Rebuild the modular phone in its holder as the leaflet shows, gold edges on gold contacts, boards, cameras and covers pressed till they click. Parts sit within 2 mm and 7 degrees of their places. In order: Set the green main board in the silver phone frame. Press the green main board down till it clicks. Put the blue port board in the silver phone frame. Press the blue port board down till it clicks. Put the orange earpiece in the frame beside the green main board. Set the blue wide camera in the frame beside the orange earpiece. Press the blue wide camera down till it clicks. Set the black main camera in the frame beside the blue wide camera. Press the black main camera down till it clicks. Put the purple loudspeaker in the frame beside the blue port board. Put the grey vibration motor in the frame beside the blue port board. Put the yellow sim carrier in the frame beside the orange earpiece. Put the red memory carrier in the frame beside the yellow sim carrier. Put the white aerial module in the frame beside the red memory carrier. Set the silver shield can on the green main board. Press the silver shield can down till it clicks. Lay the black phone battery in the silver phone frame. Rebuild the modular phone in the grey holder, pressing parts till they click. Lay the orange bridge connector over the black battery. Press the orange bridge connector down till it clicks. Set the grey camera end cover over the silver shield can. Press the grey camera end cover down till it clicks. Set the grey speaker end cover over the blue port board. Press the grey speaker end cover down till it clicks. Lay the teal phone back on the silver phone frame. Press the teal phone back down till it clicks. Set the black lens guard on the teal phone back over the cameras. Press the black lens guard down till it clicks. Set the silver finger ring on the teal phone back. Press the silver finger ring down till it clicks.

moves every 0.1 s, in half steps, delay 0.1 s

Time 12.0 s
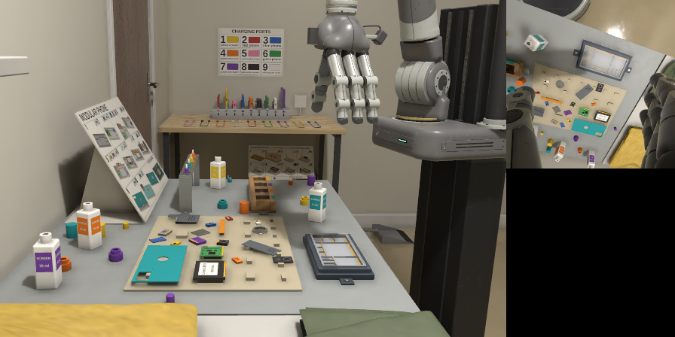C514 R542528498500600500529500404152t500408676i530590678m500590678r470590678e594428577

hold
Ri500503499r500503499
Ri500513494r500513494
Ri500520490r500520490
Ri500528482r500528482
Ri500522485r500522485
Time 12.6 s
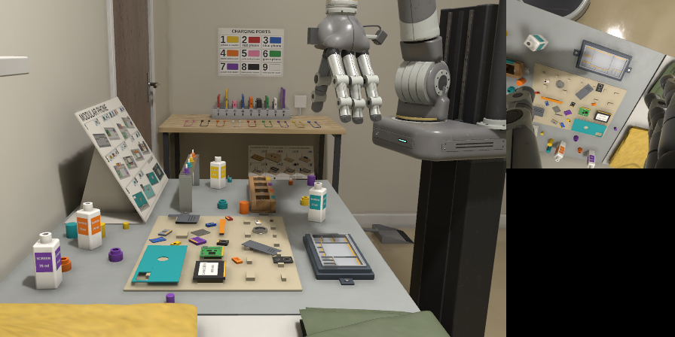C514 R542528498500600500529500404152t500408676i530605671m500590678r470605671e594428577

Ri500515489r500515489
Ri500507494r500507494
hold
Rt500501500m500499500
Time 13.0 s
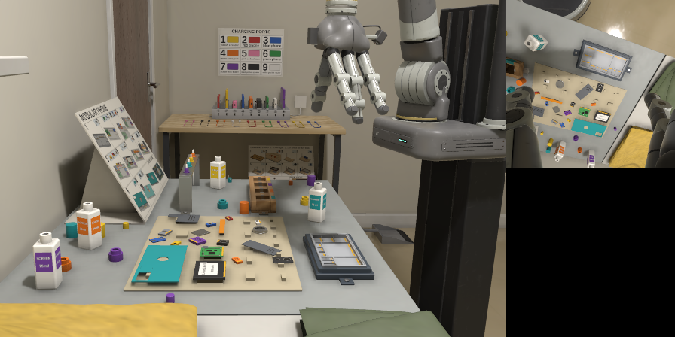C514 R542528498500600500529500404152t500407676i530622659m500590678r470622659e594428577

R489500506500496500500t500509500m500491500
R469500515500490500500t500512500m500488500
R443502525500484500500t500511500m500489500
R421504535500478500500t500509499m500490499
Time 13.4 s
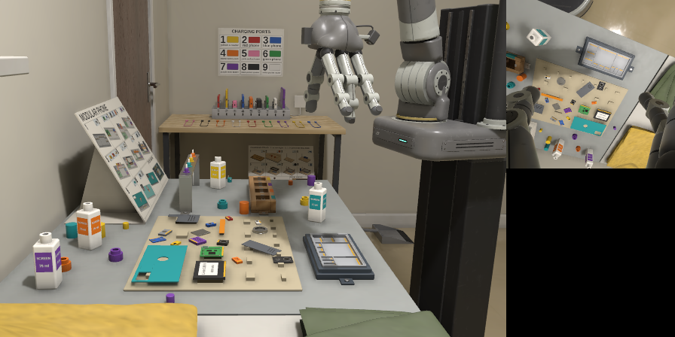C514 R537528500500600500534500406140t500417677i530621660m500580679r470621660e593428577

R407508543500474500500t500507499m500489499
R399512547500470500500t500507499m500489499
R397520547500470500500t500507500m500489500
R399530547500470500500t500507500m500494500
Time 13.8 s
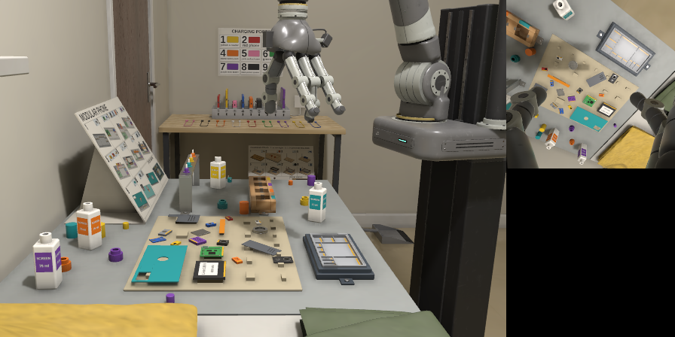C514 R514531511501600500555500417116t500426676i530621660m500565678r470621660e581432577

R407546544499472502500t500508500m500495500
R415560539499474502500t500509500
R432570531499480502500t500500501m500493501
R452576520499488502500t500509501i500501499m500479500r500501499
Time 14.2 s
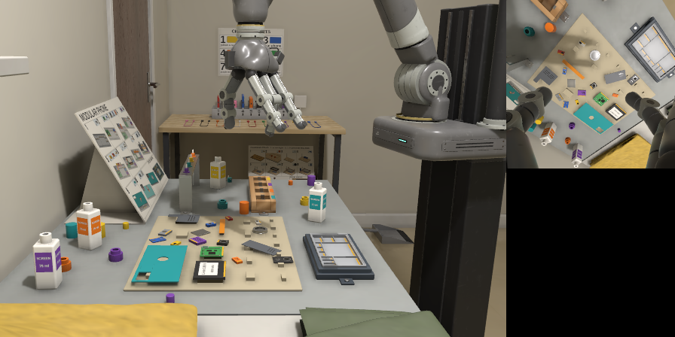C514 R495543520501600500571499429103t500434676i530621661m500560678r470621660e568439577

R475570513501492503500t500503500i500504496m500501500r500504496
R491558507t500502499m500504500r500504496
R497536501t500501499m500511500
R500514500
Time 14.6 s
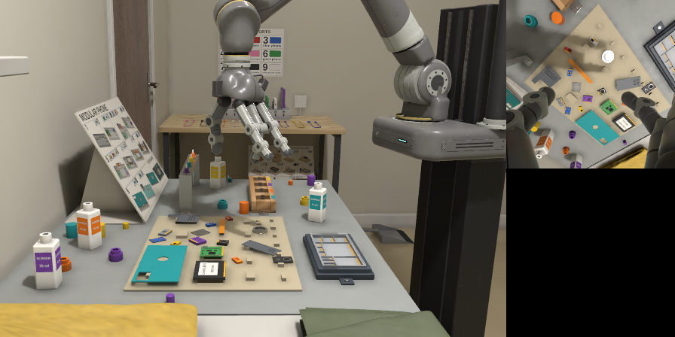C514 R492556522500600501573500432098t500436676i530620661m500558678r470620661e562443575

Rt500501500
hold
Rt500503500m500499500
R497498488500492500500t500511500m500491500
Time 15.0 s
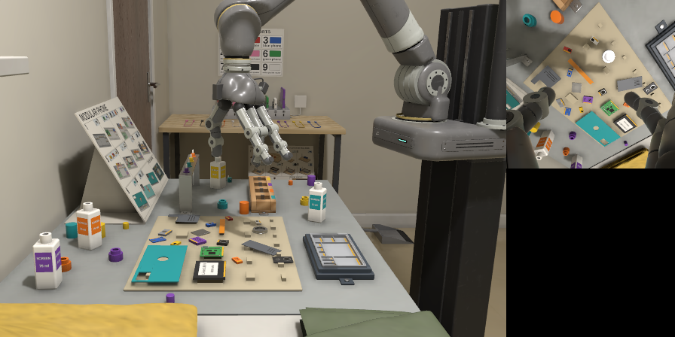C514 R492556522500600500573500432099t500437676i530620661m500560678r470620661e562443575

R492494468500482500500t500512500m500488500
R483502438500464500500t500510500m500488499
R474518410500446500500t500506500m500488492
R469542395500438500500t500506496m500488486
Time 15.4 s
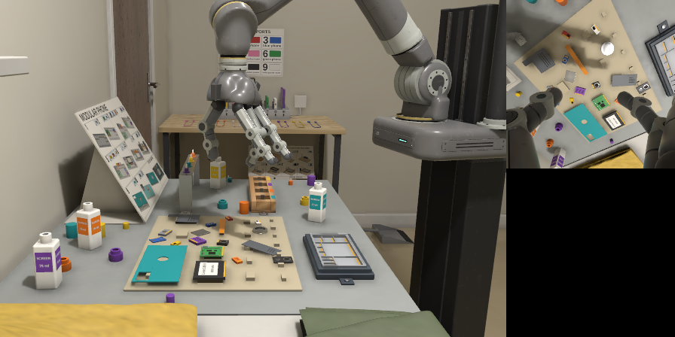C514 R488557510500600500589500453073t500449676i530620661m500545676r470620661e556450570

R470562393500436500500t500510489m500489484
R475580406497444501500t500512485m500496493
R479596423497456501500t500511487m500501500
R484598447499468502500t500509497i500503497m500493497r500503497
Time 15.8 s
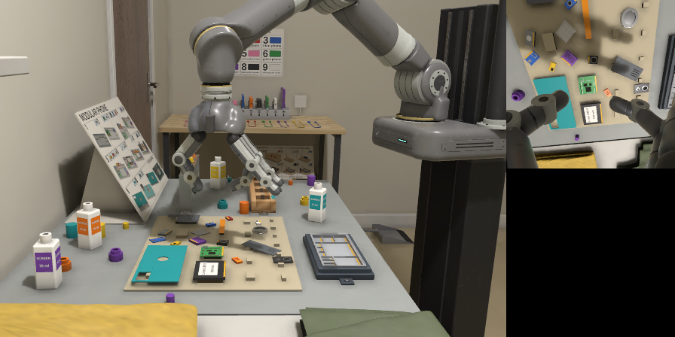C514 R483571491501600501600499490052t500460665i530620661m500536663r470620661e547465560

R491592470498482504500t500497503i500505496m500498497r500505496
R495572487497492503500t500498499
R497552497t500498495m500502499
R498530499t500503496i500503497m500497498
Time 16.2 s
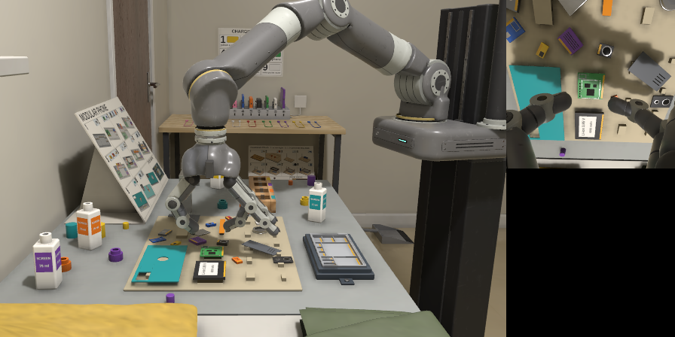C514 R481590485501600500600499503047t500463661i530622659m500534661r470622659e540481552

R502512501499500502500t500505502i500499501m500487495r500499501
Rt500498503i500503497m500501500r500502498
Rt500499498
Rt500498497
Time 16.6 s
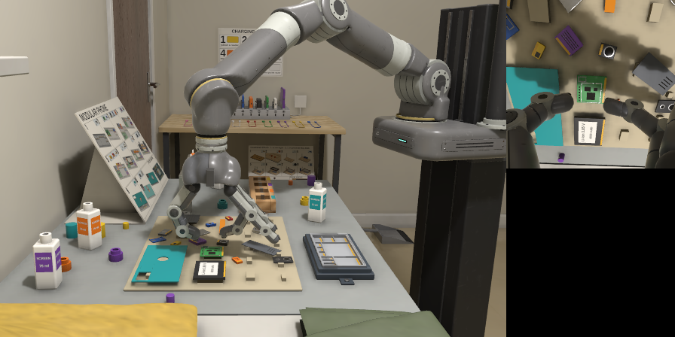C514 R481592485500600500600500503043t500464661i530622659m500531659r470622659e540481552

R502508501r500503497
R506522501
R506530501
R503528499r500504496
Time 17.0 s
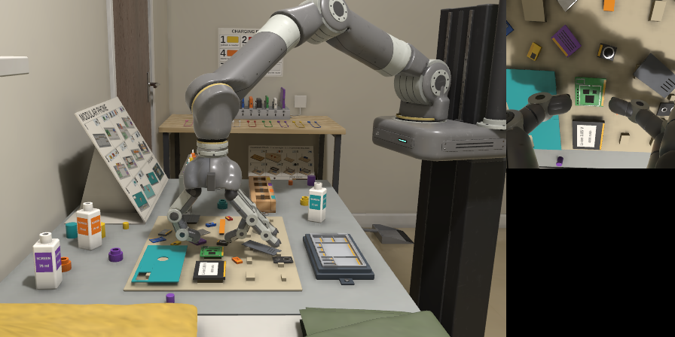C514 R482595485500600500600500503047t500464658i530622659m500534660r470622659e540482552

R502520501
R500514500
R500506500
R500504500
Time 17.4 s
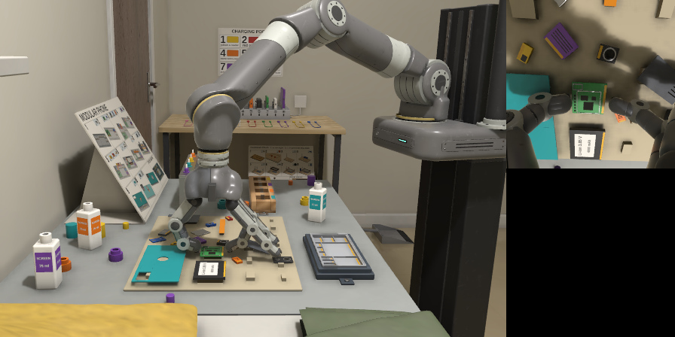C514 R482599485500600500600500503047t500464658i530622659m500534660r470622659e539485551

hold
hold
Ri500503497m500499500r500503498
Rt500504500m500495500
hold
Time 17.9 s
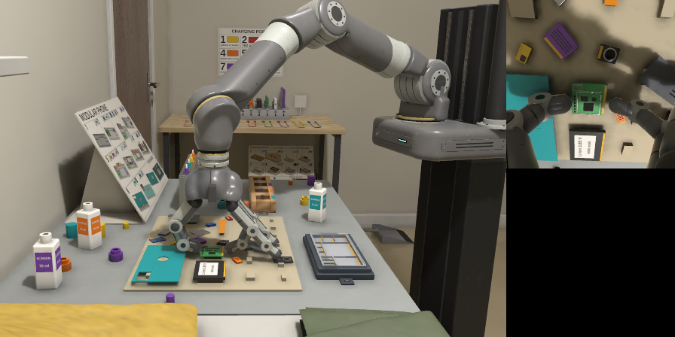C514 R482600485500600500600500503047t500464658i530622660m500533660r470623658e539485551

R500498500i500503497m500495500
Rt500506500m500495500
Rt500506500m500495500
Rt500500499m500499500
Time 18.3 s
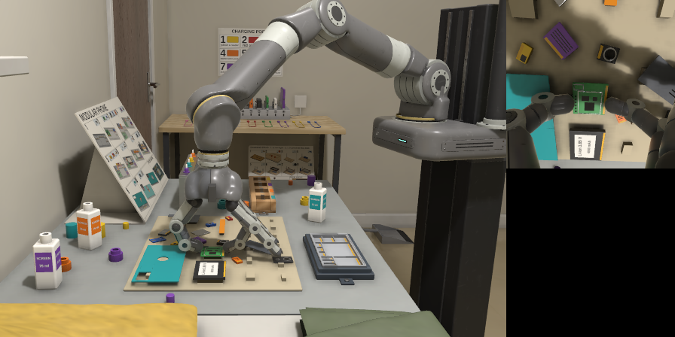C514 R482599485500600500600500503038t500467658i530621660m500528660r470624657e539485551

Rt500501499i500502498m500497499r500497503
Ri500501499r500495505
Ri500499500r500493506
Rr500497503
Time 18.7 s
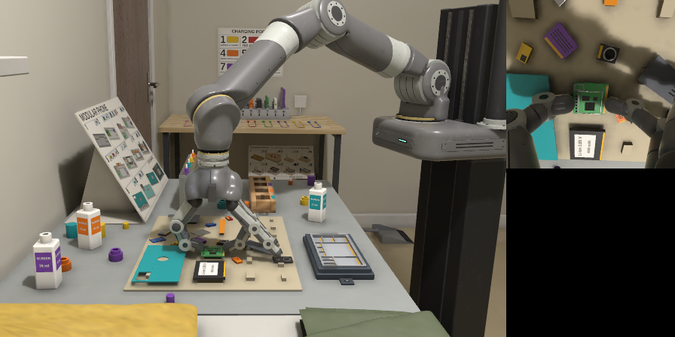C514 R482599485500600500600500503037t500468658i530620661m500528660r470623659e539485551

hold
R500496500
R500490500
R500484500
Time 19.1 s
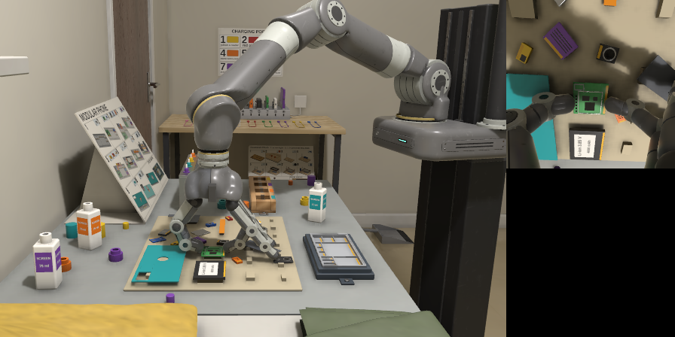C514 R482599485500600500600500503037t500468658i530615665m500528661r470618663e539484551

R499476502
R499470502
R500478500
R500490500
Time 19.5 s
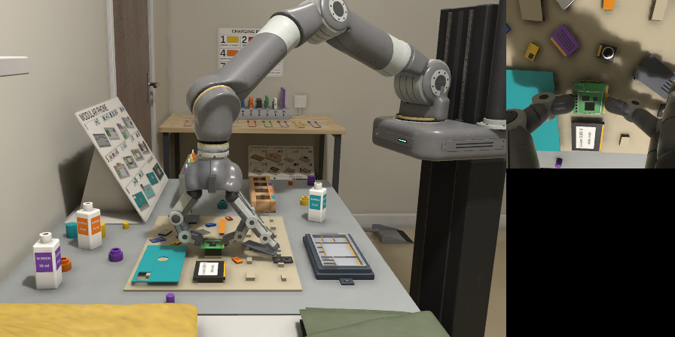C514 R482594485500600500600500503037t500468658i530614666m500528661r470618663e540481552

hold
hold
R521498496
R545496491501500498500
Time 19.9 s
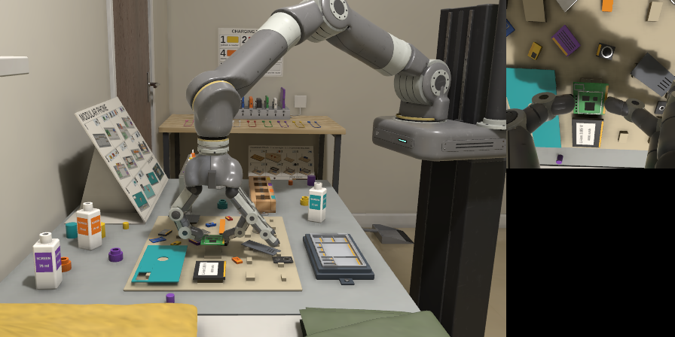C514 R482593485500600500600500503037t500468658i530614666m500528661r470618663e540481552

R574496484
R595498482500500496500
R611500481
R616500479502500496500
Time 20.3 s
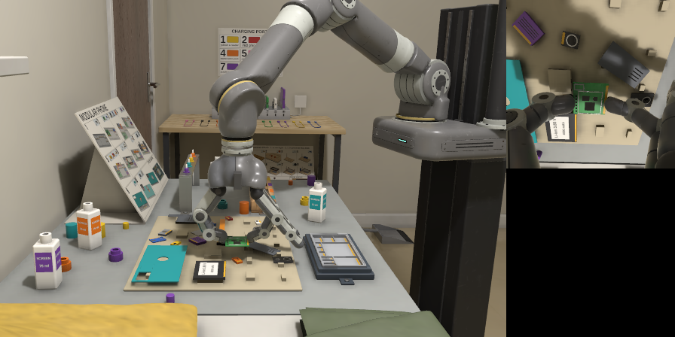C514 R500593481502600500600498503037t500468658i530614666m500528661r470618663e547471551

R619500478502500494500
R616500479
R614502480500500496500
R611502481500500496500
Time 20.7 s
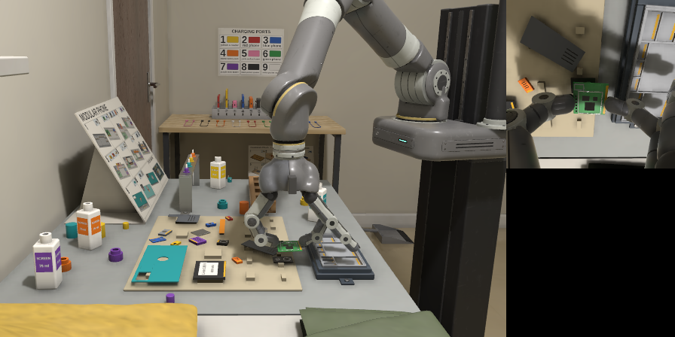C514 R522593477504600501600496503037t500468658i530614666m500528661r470618663e553465549

R595502482500500496500
R575504487500500496500
R550510491
R528514495
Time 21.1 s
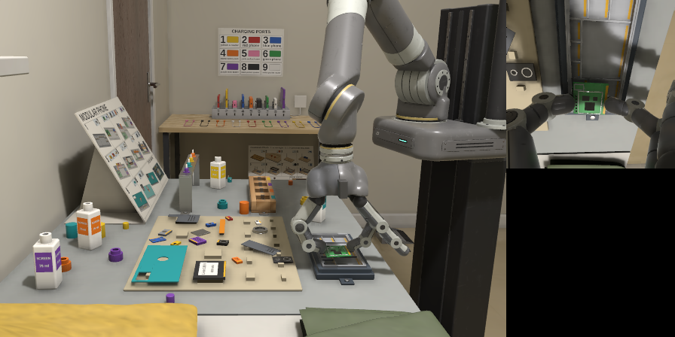C514 R543593472506600500600494503037t500468658i530614666m500528661r470618663e560461545

hold
R502502501
hold
R500500500
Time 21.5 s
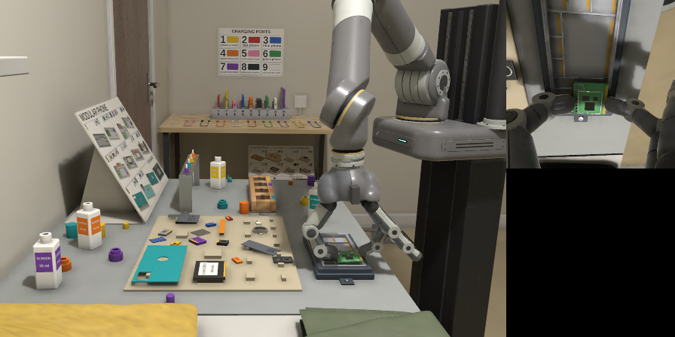C514 R547595472507600500600493503037t500468658i530614666m500528661r470618663e561462544

hold
R500504500
R500508500
R500508500
R500504500
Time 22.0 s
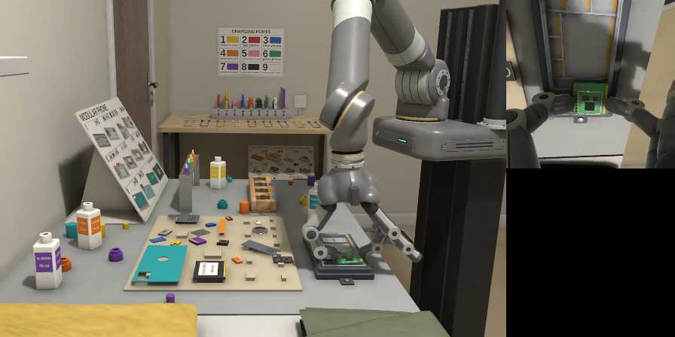C514 R547597472507600500600493503037t500468658i530614666m500528661r470618663e560463544

hold
hold
R499500502
hold
hold
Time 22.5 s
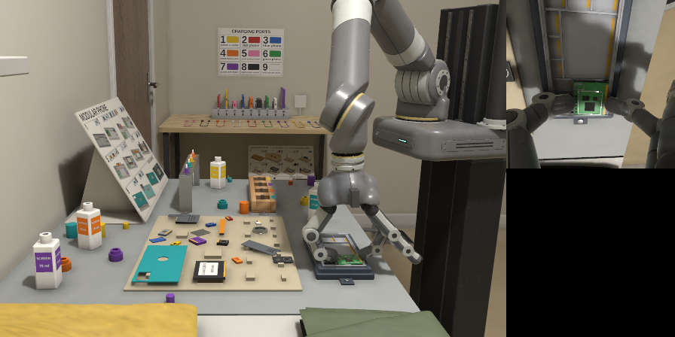C514 R547597472507600500600493503037t500468658i530614666m500528661r470618663e560463544

hold
Ri500503498m500498499r500501499
Rt500499500i500501500m500499500r500501500
Rt500498500m500502500
Rt500497500m500503500r500501499
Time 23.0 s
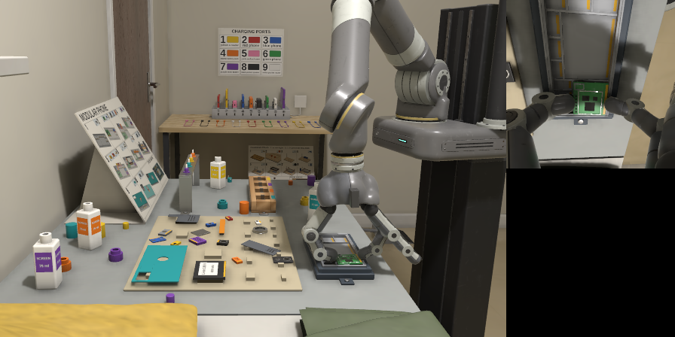C514 R547597472507600500600493503038t500467658i530615665m500528661r470618663e560463544

Rt500497500m500505500
Rr500501499
Ri500500501
hold
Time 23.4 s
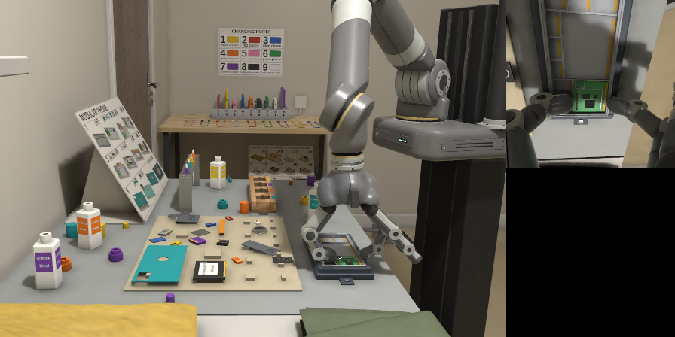C514 R547597472507600500600493503044t500465658i530615665m500532660r470618662e560463544

R502498501t500499500i500501500r500500501
R502496501t500498500i500509492m500499499r500506495
R500490500t500499500i500508493m500498499r500502498
R499486502i500503497
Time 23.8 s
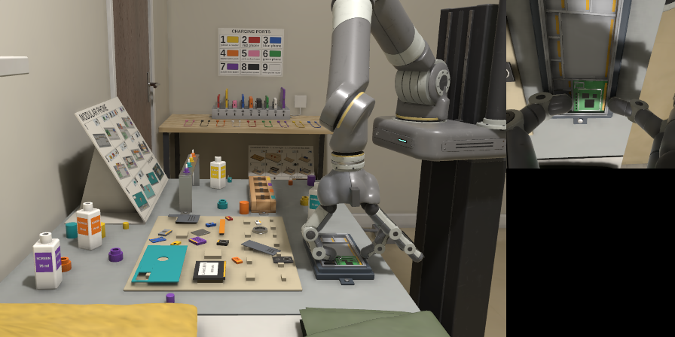C514 R547596472507600500600493503045t500464658i530621660m500532660r470621660e560462544

R499486502i500503497r500503497
R500494500t500501500i500503497m500501501r500503497
Rr500503497
Rr500503497
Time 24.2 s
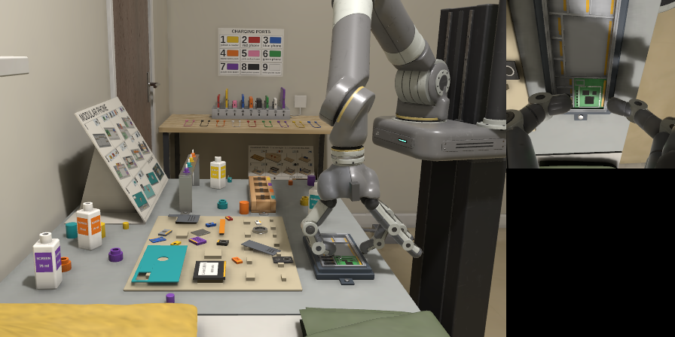C514 R547594472507600500600493503044t500464658i530624657m500532660r470617663e561461545

Rm500501500r500504497
R511498500t500499500m500498499r500508493
R528498501501500498500t500503499i500497503m500491497r500506495
R537502501t500499500i500500501m500498499r500506494
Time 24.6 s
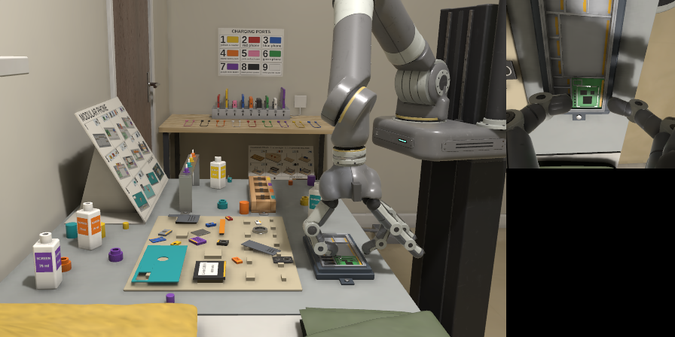C514 R550594472507600500600493503042t500464658i530624657m500530659r470620661e562460544

R534510502499500497500t500505498i500497503m500492497r500502498e512496492
R523514501t500501500i500501499m500504502r500505496
R510514502i500501499
R504516502t500500501m500505502r500505496
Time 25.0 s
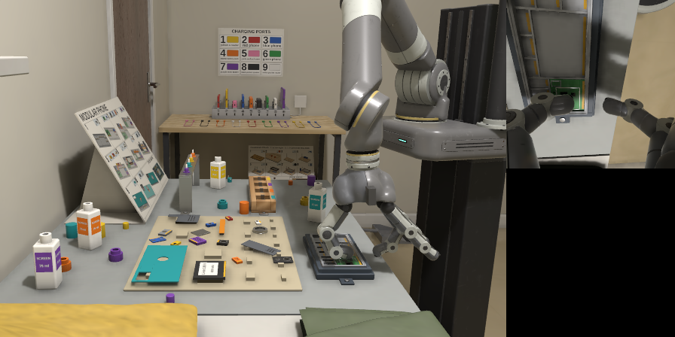C514 R555596472508600500600492503037t500467657i530623658m500527659r470620661e563460543

R500520500r500504496
R500524500r500502498
R502532501
R504534502t500498503
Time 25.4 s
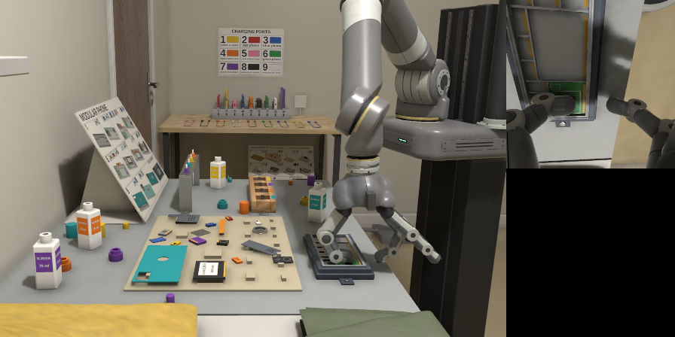C514 R554599472507600499600493502038t500469654i530624657m500531660r470624657e563461542

Rt500496505
R508516501t500495507
R508492501
R506482502t500495508
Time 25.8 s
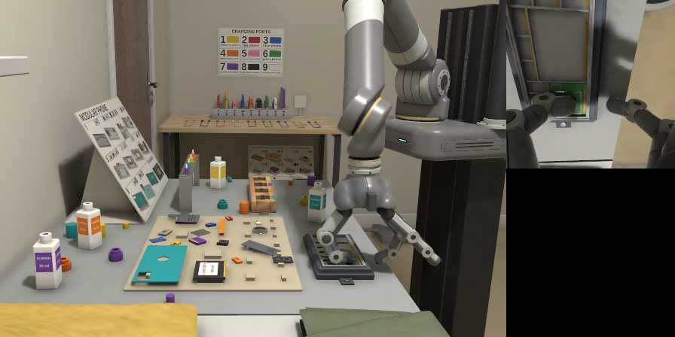C514 R555598472506600499600494502039t500468655i530624657m500531660r470625657e564461542

R502486501t500496505
Rt500500499
R498498499t500502497
hold
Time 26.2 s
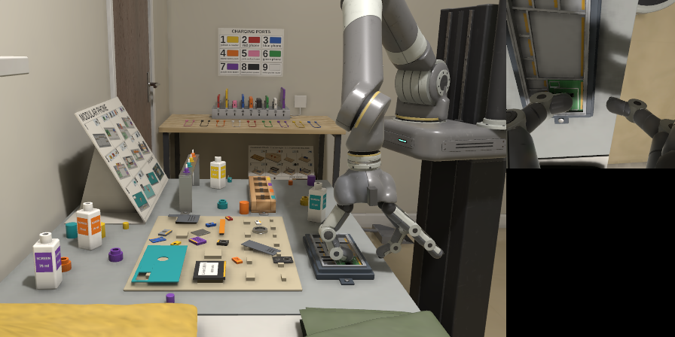C514 R555596472508600500600492503043t500465660i530624657m500531660r470625657e563460543

hold
R502500501
R502504501
R500508500
